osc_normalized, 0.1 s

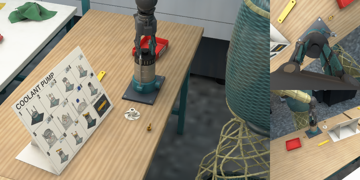R 543 -62 208, 0 -1 -100, -86 -50 1, 47. Camera 122 1357 1131, 25 -75 -61, -95 -31 0

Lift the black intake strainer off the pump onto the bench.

[0.000, 0.000, 0.000, 0.000, 0.000, 0.000, 0.16]
